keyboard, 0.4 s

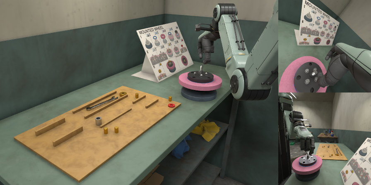R 303 328 1114, 0 100 4, -6 -4 100, 36, tips 23 18 140, 20 94 140, 8 53 90, -13 49 79. Base. Camera 493, 0 41 91, 100 0 0

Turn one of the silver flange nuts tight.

> d9 s23 q14 x20 thumb 1 12 -3 index 2 -14 -4 B 0 0 -0.1
